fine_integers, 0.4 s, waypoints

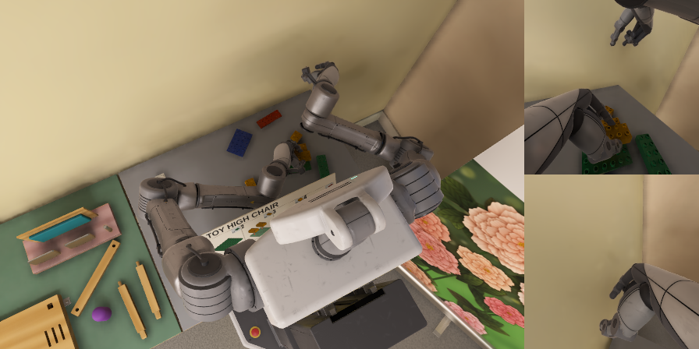R 602 -340 202, 67 12 -73, 17 -98 -1, 26, tips 14 21 134, 16 80 135, 7 47 80, -11 43 71. L 390 -205 59, -14 -62 -77, -98 22 0, 13, tips 15 -30 133, 18 -71 135, 7 -48 68, -11 -46 60. Base. Camera 16 186 1335, 28 -18 -94, -45 -89 4
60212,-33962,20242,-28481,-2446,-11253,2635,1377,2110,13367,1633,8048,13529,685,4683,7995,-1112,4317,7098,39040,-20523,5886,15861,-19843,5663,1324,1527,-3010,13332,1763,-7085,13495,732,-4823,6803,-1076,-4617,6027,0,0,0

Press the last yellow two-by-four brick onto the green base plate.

60198,-33864,20234,-28494,-2462,-11249,2616,1363,2126,13365,1624,8026,13529,684,4690,8011,-1113,4310,7097,38930,-20999,5601,15862,-19828,5695,12,2027,-6709,11732,2275,-3456,11818,733,-4797,6804,-1074,-4621,6020,-20,-2,-1
